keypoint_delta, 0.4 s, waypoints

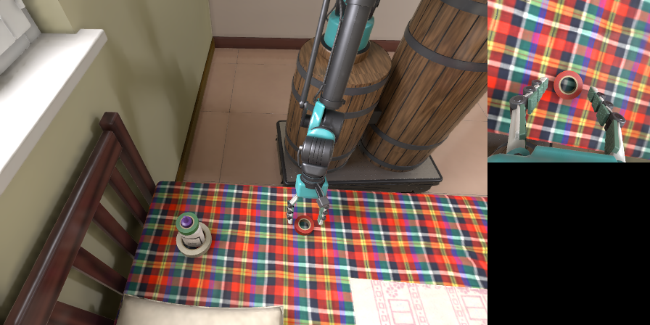R 183 808 376, -1 94 -33, -100 0 3, 82. Camera 851, -1 80 60, 100 2 0

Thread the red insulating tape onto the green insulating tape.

R500518494469500501531501499
